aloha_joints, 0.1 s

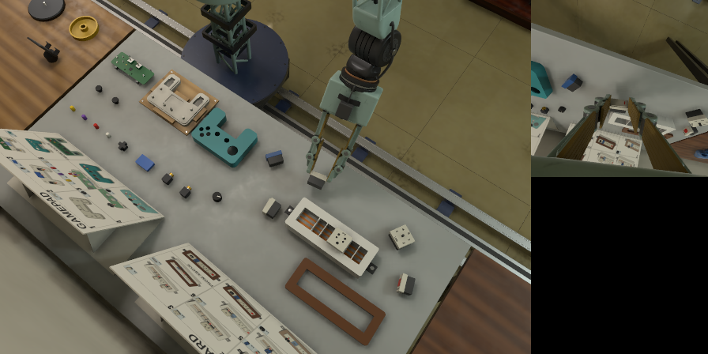R joints 21 58 110 -101 32 -24, 729 -452 64, 8 -59 -80, 98 18 -3, 44. Torso joints 228. Base. Camera 925 -902 1124, -26 30 -92, 80 60 -3
[0.361, 1.007, 1.919, -1.769, 0.560, -0.417, 0.25, 0.228, 0.000, 0.000, 0.000]

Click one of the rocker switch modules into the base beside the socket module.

[0.357, 1.008, 1.822, -1.427, 0.581, -0.632, 0.20, 0.228, 0.000, 0.000, 0.000]
